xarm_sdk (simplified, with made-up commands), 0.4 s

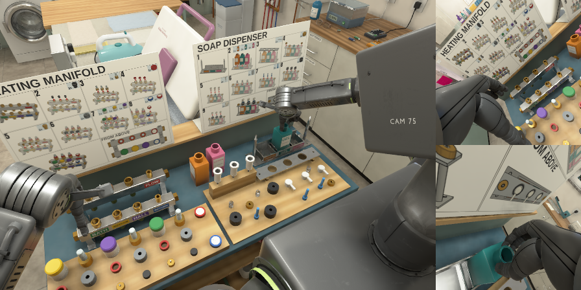R 616 -339 129, 0 -1 -100, 54 -84 1, 24, tips 13 20 105, 20 56 105, 5 56 106, -8 35 47, -18 35 43. L 401 347 332, 0 0 -100, -100 0 0, 81, tips 13 10 103, 18 -89 104, 3 -90 105, -11 -90 102, -24 -88 86. Base. Camera 17 250 794, 64 -33 -69, -45 -89 1
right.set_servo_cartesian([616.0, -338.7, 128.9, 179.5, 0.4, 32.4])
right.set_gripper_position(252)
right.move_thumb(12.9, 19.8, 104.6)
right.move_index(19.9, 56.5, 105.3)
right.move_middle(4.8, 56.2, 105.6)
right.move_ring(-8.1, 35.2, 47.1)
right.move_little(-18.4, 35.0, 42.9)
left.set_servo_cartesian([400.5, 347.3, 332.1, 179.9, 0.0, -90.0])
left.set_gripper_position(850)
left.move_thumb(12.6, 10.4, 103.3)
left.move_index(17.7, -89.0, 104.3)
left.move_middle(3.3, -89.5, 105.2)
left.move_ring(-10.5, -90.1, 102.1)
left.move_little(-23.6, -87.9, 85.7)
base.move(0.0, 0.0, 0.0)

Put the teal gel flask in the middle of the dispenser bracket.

right.set_servo_cartesian([616.1, -338.7, 128.9, 179.5, 0.4, 32.4])
right.set_gripper_position(360)
right.move_thumb(12.7, 13.4, 104.8)
right.move_index(20.0, 63.8, 105.5)
right.move_middle(4.2, 63.5, 105.8)
right.move_ring(-8.2, 34.4, 47.6)
right.move_little(-18.3, 34.5, 43.8)
left.set_servo_cartesian([400.5, 347.2, 332.1, 180.0, 0.0, -90.0])
base.move(-0.1, -0.1, 0.0)
